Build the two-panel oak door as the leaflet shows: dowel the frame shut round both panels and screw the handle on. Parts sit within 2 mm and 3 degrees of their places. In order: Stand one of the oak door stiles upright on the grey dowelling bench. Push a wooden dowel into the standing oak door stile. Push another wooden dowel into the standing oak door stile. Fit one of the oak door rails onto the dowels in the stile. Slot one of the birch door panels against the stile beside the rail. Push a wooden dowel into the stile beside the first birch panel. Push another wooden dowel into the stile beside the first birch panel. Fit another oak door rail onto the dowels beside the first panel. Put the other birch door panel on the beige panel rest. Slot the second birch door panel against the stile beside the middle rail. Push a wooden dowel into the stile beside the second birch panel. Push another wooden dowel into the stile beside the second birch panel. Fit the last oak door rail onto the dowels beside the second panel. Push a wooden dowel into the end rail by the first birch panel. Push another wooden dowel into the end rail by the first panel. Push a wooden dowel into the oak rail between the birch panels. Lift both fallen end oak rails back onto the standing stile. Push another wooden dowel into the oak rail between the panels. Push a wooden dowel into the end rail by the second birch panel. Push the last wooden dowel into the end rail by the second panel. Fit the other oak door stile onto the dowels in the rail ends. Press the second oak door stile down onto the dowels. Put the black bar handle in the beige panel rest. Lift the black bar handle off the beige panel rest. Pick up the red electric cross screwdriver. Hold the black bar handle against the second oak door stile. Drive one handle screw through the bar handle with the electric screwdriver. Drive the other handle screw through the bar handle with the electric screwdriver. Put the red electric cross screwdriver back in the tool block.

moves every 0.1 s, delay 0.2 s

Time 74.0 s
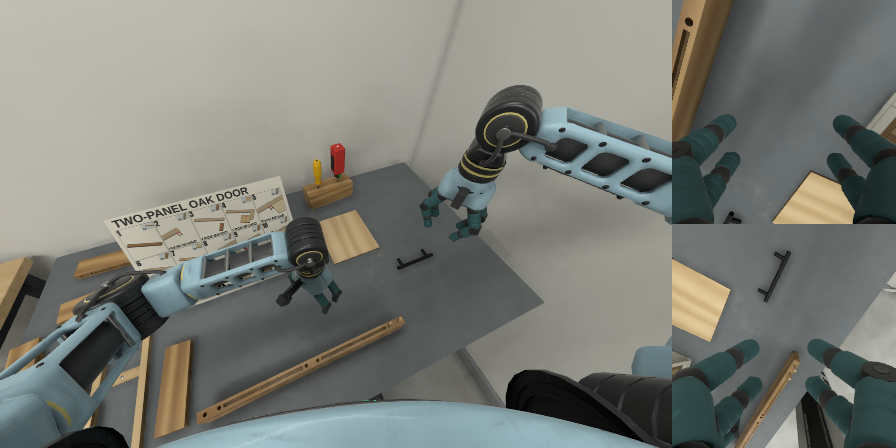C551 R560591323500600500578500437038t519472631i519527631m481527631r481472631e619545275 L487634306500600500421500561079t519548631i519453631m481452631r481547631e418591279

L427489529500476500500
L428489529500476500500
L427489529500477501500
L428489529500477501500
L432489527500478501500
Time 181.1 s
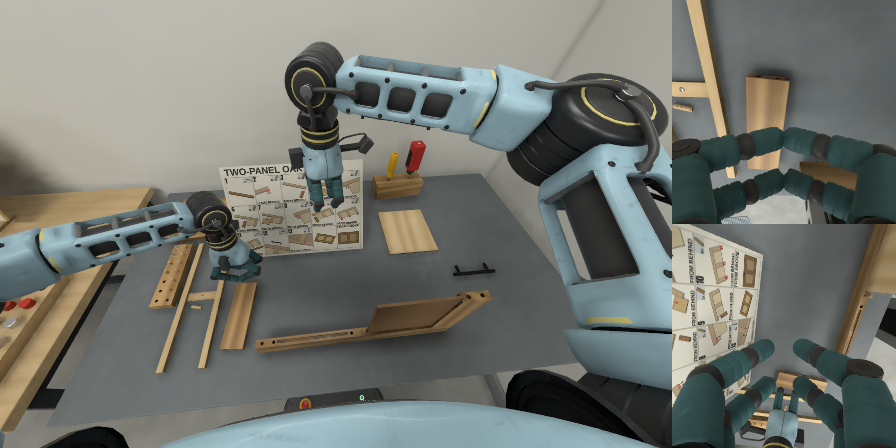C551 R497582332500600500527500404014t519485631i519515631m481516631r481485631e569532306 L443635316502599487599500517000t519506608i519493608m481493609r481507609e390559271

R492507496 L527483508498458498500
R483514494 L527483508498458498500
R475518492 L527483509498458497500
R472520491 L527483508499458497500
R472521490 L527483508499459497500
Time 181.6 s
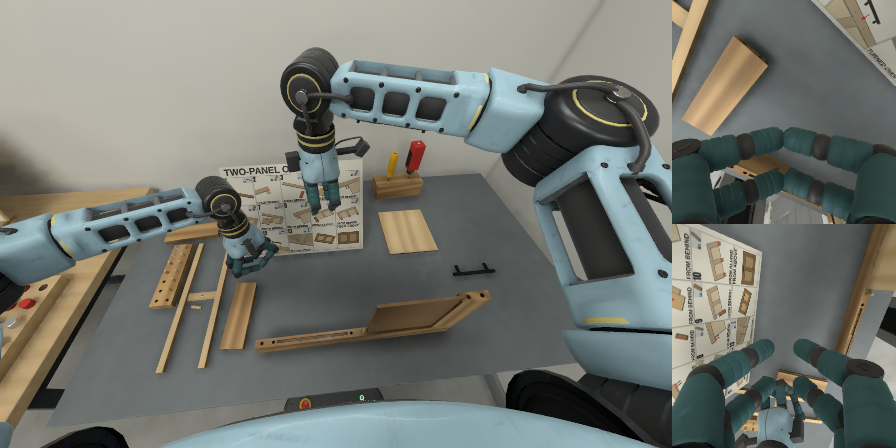C551 R494584332500600500527500404014t519485631i519515631m481516631r481485631e566533307 L454628320512599488570500571000t519506608i519493608m481493609r481507609e393558275

R475520491 L528483508499459497500
R483514493 L528483508499458497500
L528483507500459496500
R498502498 L525484506501463492500
L521486505502470486500e493500493
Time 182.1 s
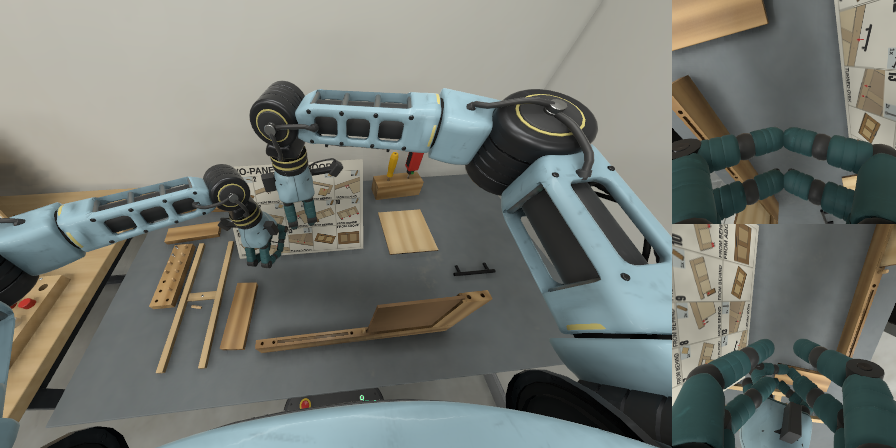C551 R483592329501600500527500404014t519485631i519516631m481516631r481485631e557536307 L466621324521598496517500599000t519506608i519493608m481493609r481507609e396557278

L515490503504479477500e482506480
L509493502506487469500
L505495500508494463500
L503496499510498460500
L502497499512500458500
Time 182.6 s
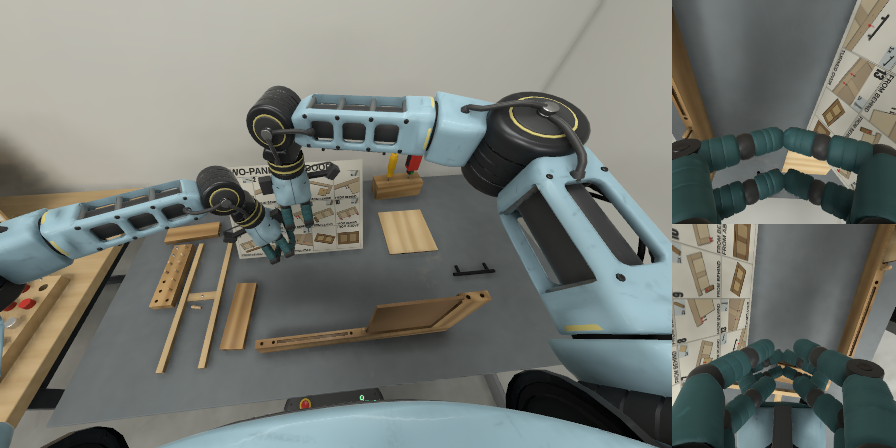C551 R482593328500600500527500404014t519485631i519516631m481516631r481485631e556537307 L474616327542590511476500597000t519506608i519493608m481493609r481507609e391558274

L503497500513500458500
L504497502513499458500
L505498503512498459500
L506498503512498458500
L507498503512498460500
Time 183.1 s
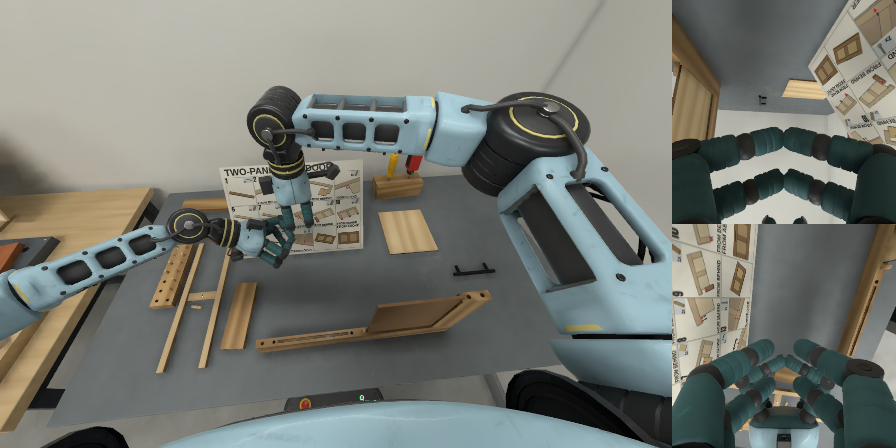C551 R483593329500600500527500404014t519485631i519516631m481516631r481485631e557537308 L478613327584550521475501597000t519506608i519493608m481493609r481507609e384570257

L504498503510498471500
L502499501506498483500
hold
hold
hold
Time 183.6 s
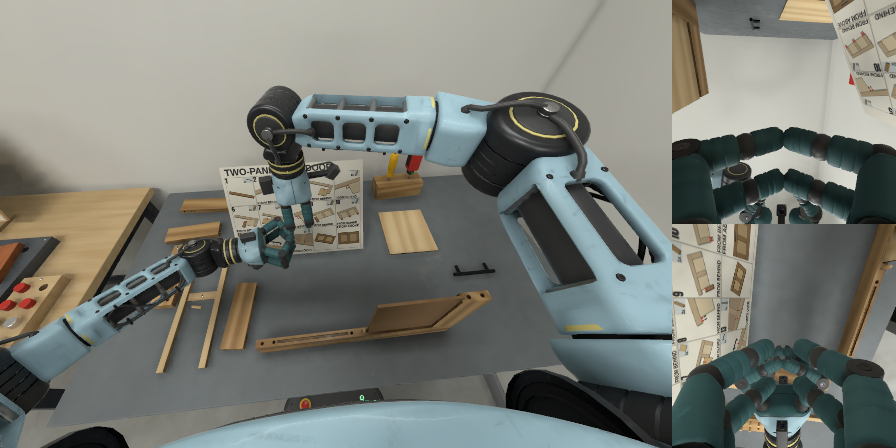C551 R483593329500600500527500404014t519485631i519516631m481516631r481485631e556537308 L480612328597501526474500597000t519506608i519493608m481493609r481507609e391590250

hold
Lt500501503i500500502m500500502r500501502
Lt500513514i500488514m500488514r500512514
Lt500534523i500465523m500465523r500535523
Lt500550519i500449520m500449520r500551520
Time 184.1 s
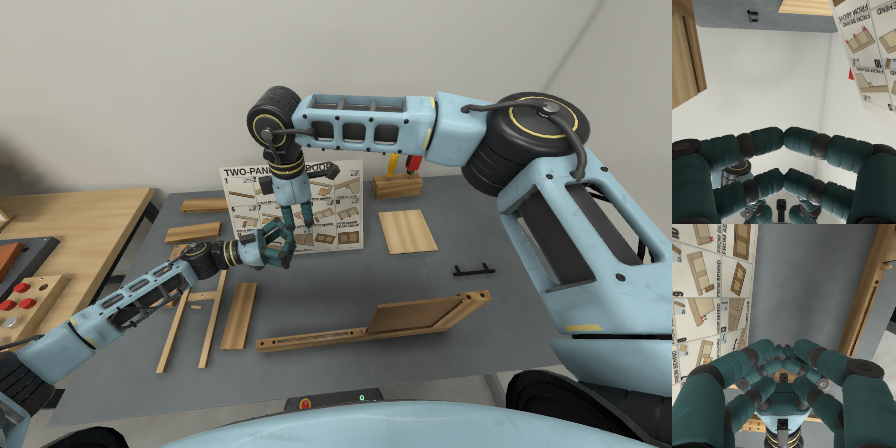C551 R482593329500600500527500404014t519485631i519516631m481516631r481485631e556537308 L480612328596500526474500596000t519507611i519492610m481493610r481508610e391590250

Lt500543509i500453510m500453510r500547510
Lt500525500
Lt500512498i500485498m500485498r500515498
hold
Lm500497499
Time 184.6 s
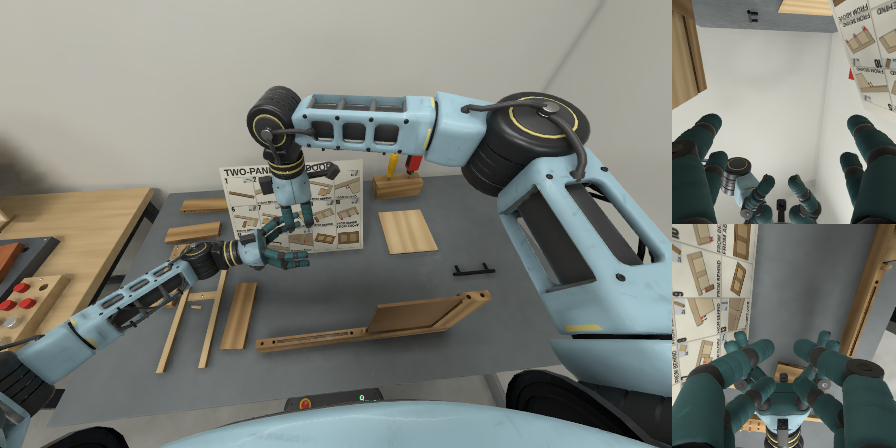C551 R482593329500600500527500404014t519485631i519516631m481516631r481485631e556537308 L480612328596500526474500596107t519562632i519438632m481438632r481562632e391590250

L492503498504504505500t500489499i500511499m500510499r500489499
L477508495511512514500t500488500
L463514492517519521500t500490499i500511499m500511499r500490499
L456517490520523525500t500489499i500511499m500511499r500490499
L454517489522524527500t500489500i500512500m500512500r500488500
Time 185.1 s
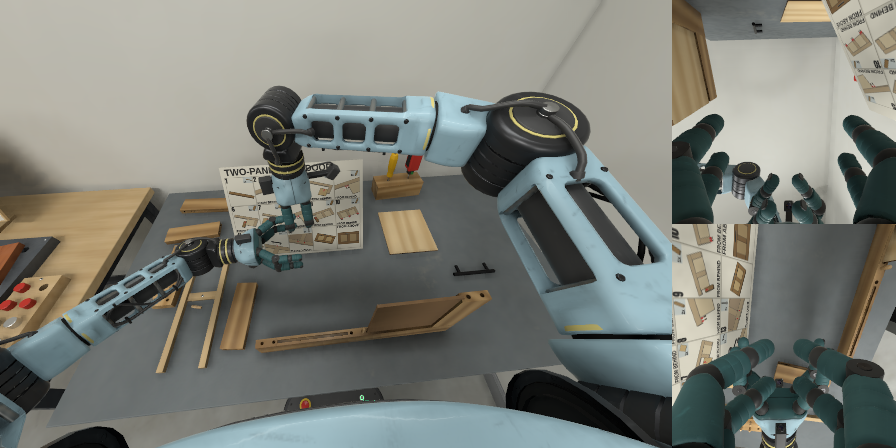C551 R482593329500600500527500404014t519485631i519516631m481516631r481485631e556537308 L476613328598507519481491598094t519555631i519444631m481444631r481556631e390588250

L453517489522525527500t500488500i500512500m500512500r500488500
L453517489522525528500t500487500i500513500m500513500r500488500
L454517489522525528500t500488500i500512500m500512500r500488500
L454517489522525528500t500488500i500512500m500512500r500488500
L454517488522525528500t500495500i500510500m500511500r500489500
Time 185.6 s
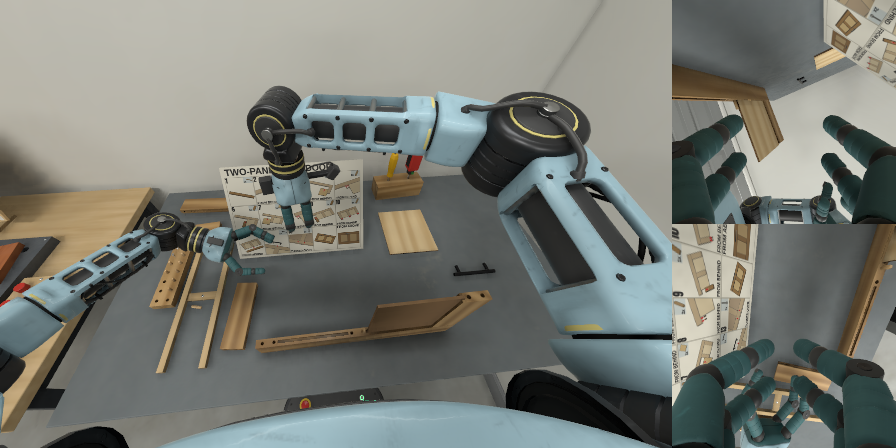C551 R483593329500600500527500404014t519485631i519516631m481516631r481485631e557537308 L456622323591541494524461589060t519537631i519461631m481460631r481540631e387580254

L454518488522525528500t500495500i500505500m500505500r500495500
L455517487522525528500t500499500i500501500m500501500
L455517487522525528500t500495499i500505499m500505499r500495499
L455518487522525528500t500499500i500501500m500501500r500499500
L455518487522525528500t500497499i500506499m500506499r500494499
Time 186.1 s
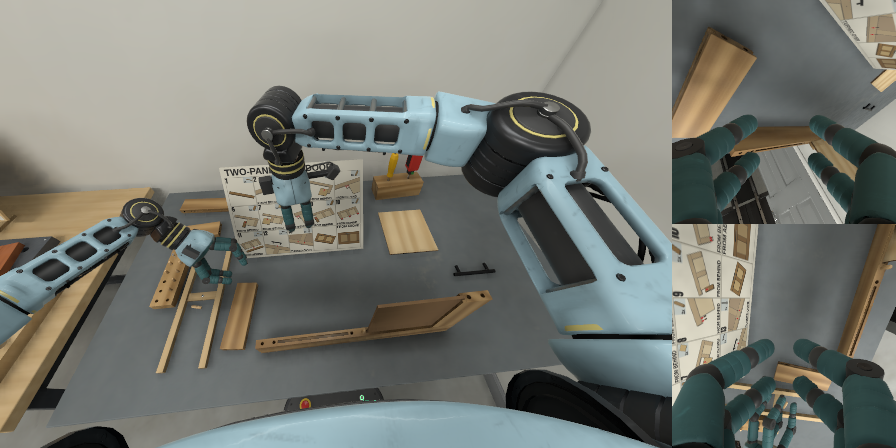C551 R483593328500600500527500404014t519485631i519516631m481516631r481485631e557537308 L436630318563576485568455558041t519528631i519470631m481470631r481530631e383573254

L455518487522525528500t500501500i500500501m500500501r500499500
L456518487521525527500
L456518487521524527500t500501501
L460521487519522524500m500499500
L467524489517519521500r500501500
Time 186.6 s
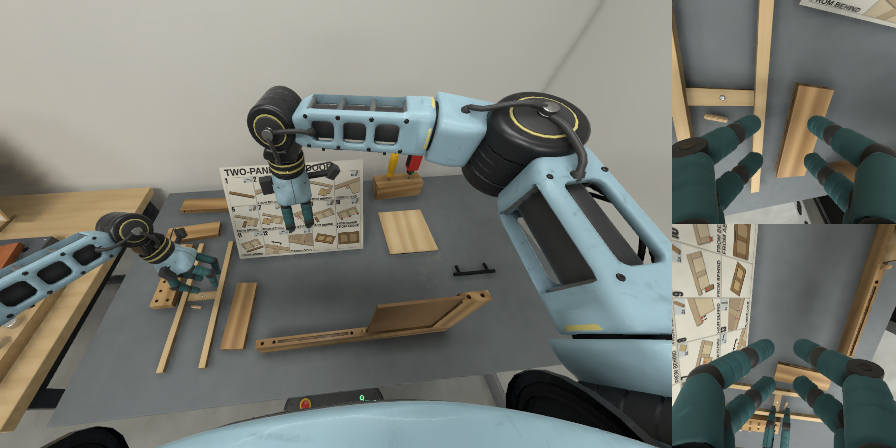C551 R483593329500600500527500404014t519485631i519516631m481516631r481485631e557537308 L413640313521598500597479512038t519527631i519473631m481473632r481526631e378565243

L476528491512514515500
L486533494508508510500
L494530496504504505500
L499519498
hold
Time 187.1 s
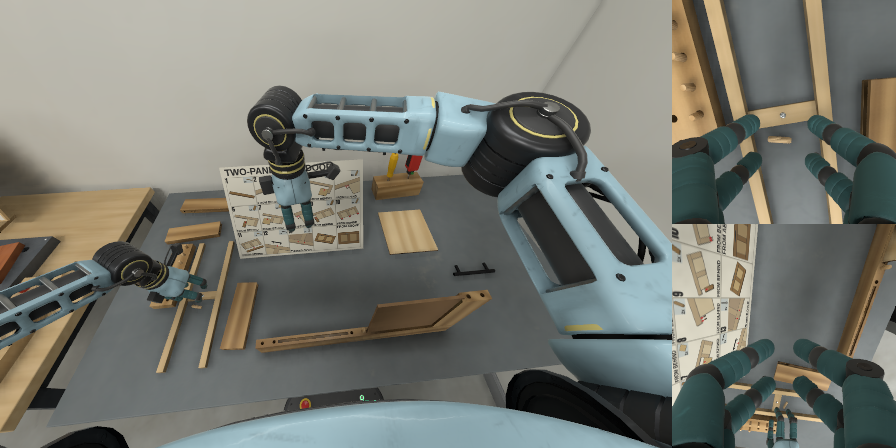C551 R483593329500600500527500404014t519485631i519516631m481516631r481485631e557537308 L402651311502599515600499491038t519527631i519472632m481473631r481527631e377563238

L501501499
hold
hold
L501504498504501500500
L503507497507502500500
L503510495510503500500
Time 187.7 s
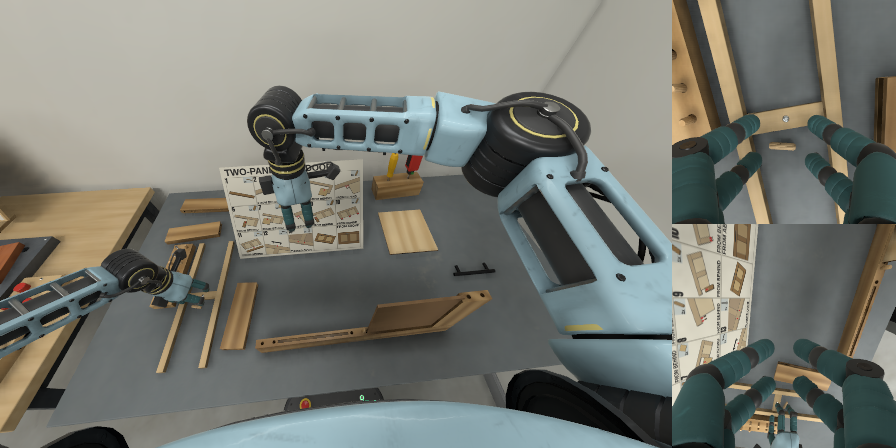C551 R483593329500600500527500404014t519485631i519516631m481516631r481485631e557537308 L402654311501599516600500491038t519527631i519472632m481473631r481527631e377565238

L504510495510503500500
L504509496508502500500
L503507497504501500500
L502505498
L501504499
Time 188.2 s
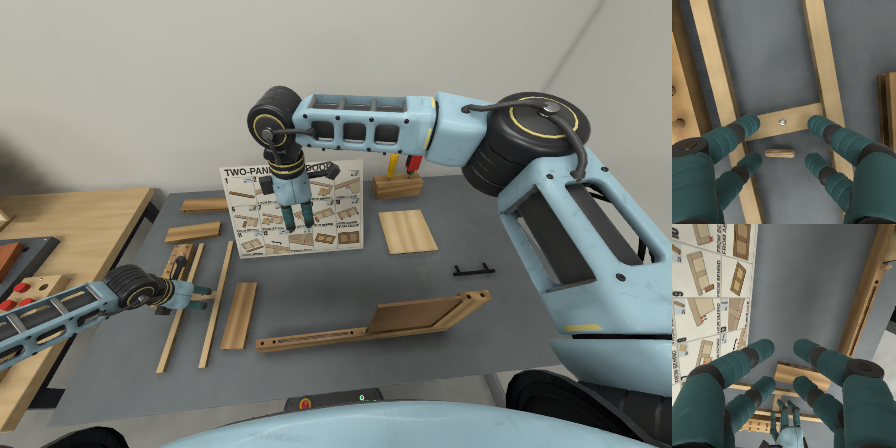C551 R483593329500600500527500404014t519485631i519516631m481516631r481485631e557537308 L403659310502596527599502487038t519527631i519472632m481473631r481527631e376564235

L501503499
hold
L503500499
L504499499
L505499499
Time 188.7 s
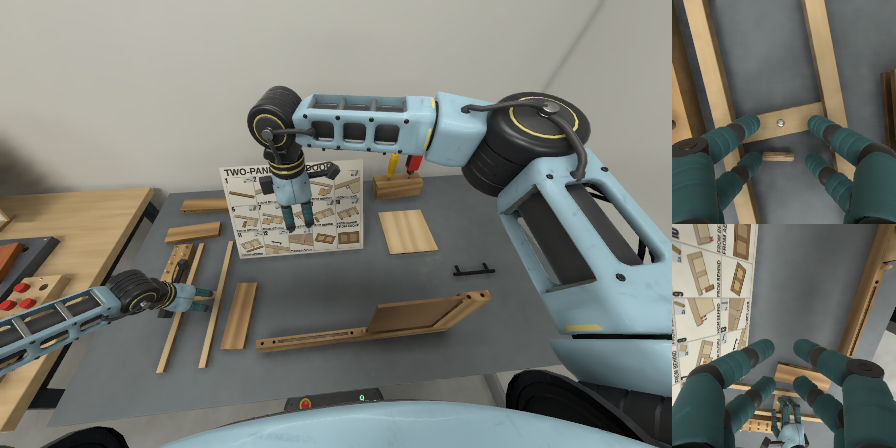C551 R483593329500600500527500404014t519485631i519516631m481516631r481485631e557537308 L403660309502596528599502487038t519527631i519472632m481473631r481527631e377565235

L505499499
L503500499
L500501499
L499502499
L499502499
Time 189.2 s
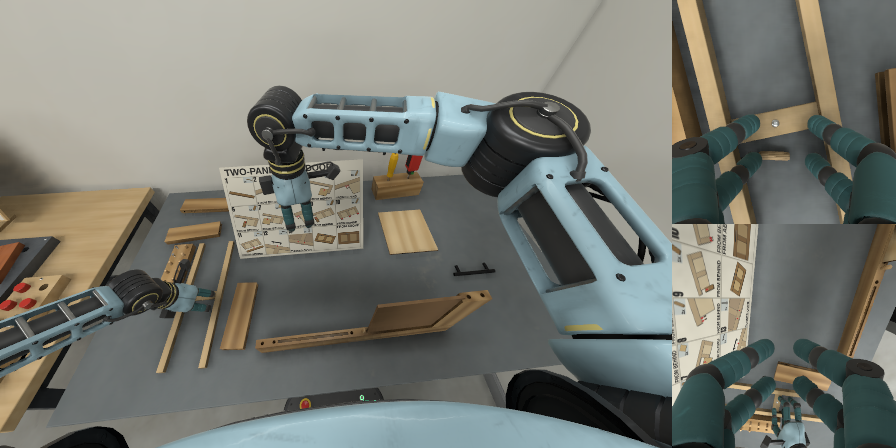C551 R483593329500600500527500404014t519485631i519516631m481516631r481485631e557537308 L405660309502596528599502487038t519527631i519472632m481472631r481527631e377565236

hold
L501500499
Lr500500501
hold
hold
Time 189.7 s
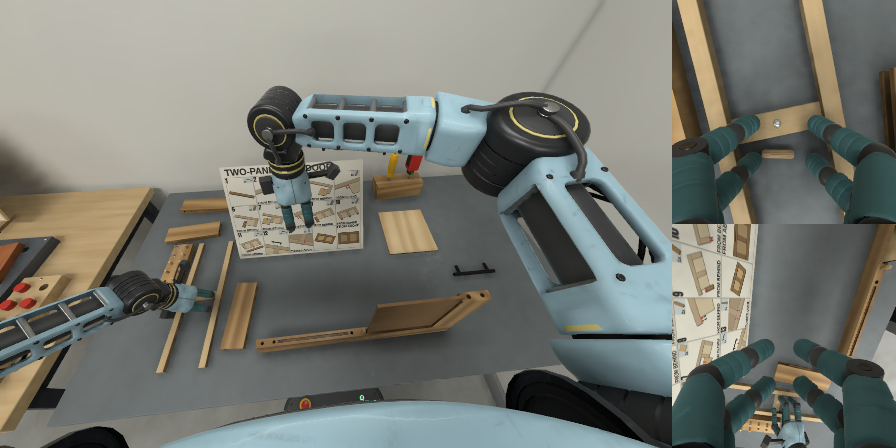C551 R483593329500600500527500404014t519485631i519516631m481516631r481485631e557537308 L404661309502596528599502487038t519527631i519472632m481472631r481527631e377565236

hold
L501500500
L501499502
hold
L500499503r500501501
L500500502i500500499r500501500
Lr500501500
hold
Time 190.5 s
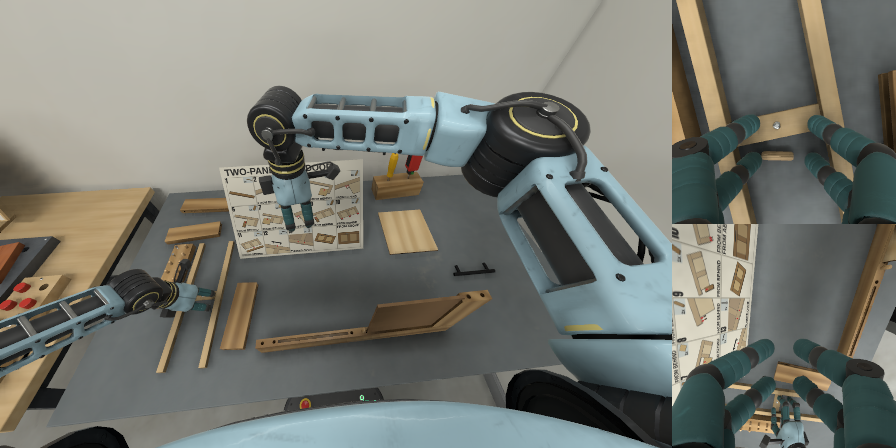C551 R483593329500600500527500404014t519485631i519516631m481516631r481485631e557537308 L404661310502596528599502487038t519527631i519472632m481472631r481527632e377566236

hold
Lt500495500i500504500m500506500r500495500
hold
Lt500494500i500504501r500495500
Lt500494500i500504501m500506500r500495500
Lt500494500i500505500m500506500r500494500
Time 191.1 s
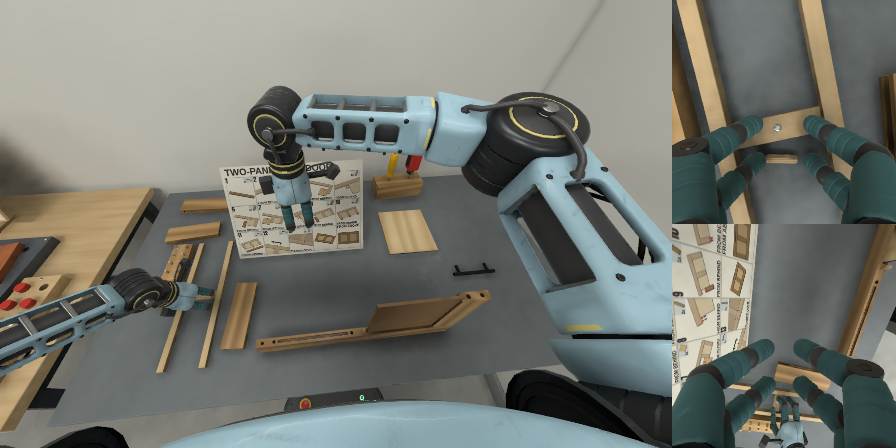C551 R483593329500600500527500404014t519485631i519516631m481516631r481485631e556537308 L404661310502596528599501487031t519523631i519476631m481477631r481525631e377566237

Lt500494500i500506500m500506500
Lt500494500i500506500m500501500r500497500
Lt500494500i500506500r500499500
Lt500494500i500506500
Lt500494500i500506500
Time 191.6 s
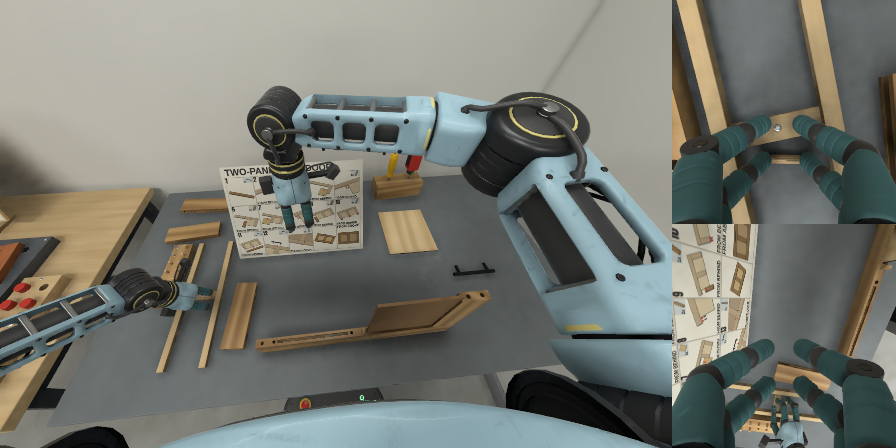C551 R483593329500600500527500404014t519485631i519516631m481516631r481485631e556537308 L404661310502596528599501487014t519514631i519483631m481481632r481522632e377566237

Lt500494500i500506500
Lt500495500i500506500
Li500506500
Lm500502499r500498499
Lt500496498i500505497m500507498r500493498
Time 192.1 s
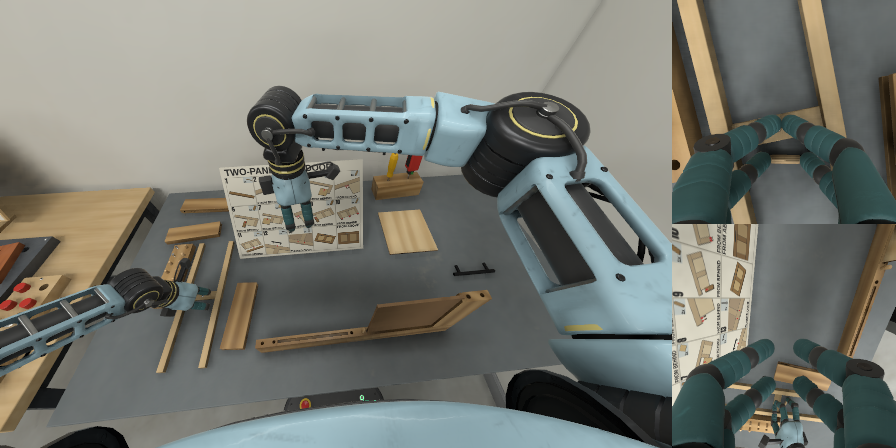C551 R483593329500600500527500404014t519485631i519516631m481516631r481485631e556537308 L404661310502596528599501487000t519505632i519491632m481481632r481522632e377566237

hold
Lt500495498i500505497m500507498r500492498
hold
hold
Lt500497499i500505498m500504499r500494499
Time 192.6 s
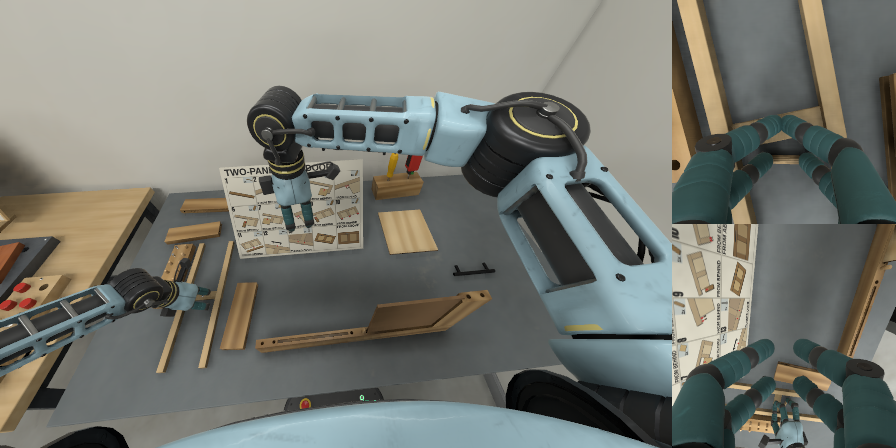C551 R483593329500600500527500404014t519485631i519516631m481516631r481485631e556537308 L404661310502596528599502487000t519504631i519492631m481483631r481521631e377566237

Lm500502500r500496500
Li500504499r500498500
Lt500498499i500503499m500501500
hold
Lt500499499r500499500
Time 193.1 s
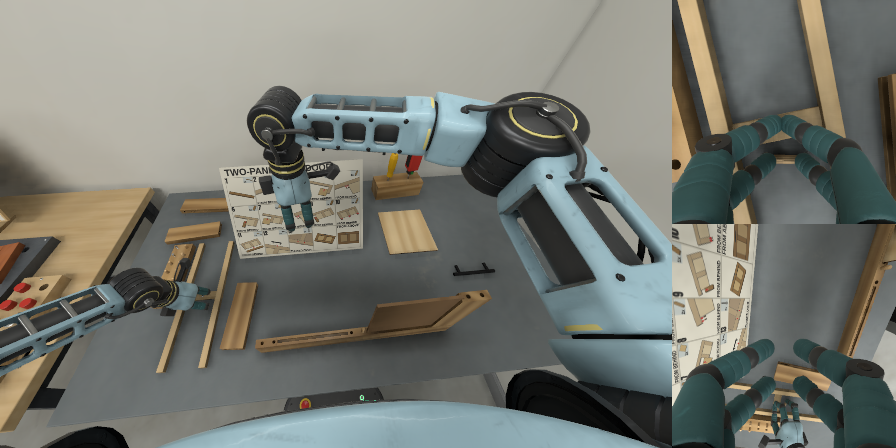C551 R482593329500600500527500404014t519485631i519516631m481516631r481485631e556537308 L404661311502596528599502487000t519504631i519491631m481486630r481518630e377566237

hold
Lt500498499
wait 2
L501499499
hold
Lt500499499
hold
L501499499
Lt500498499i500504499
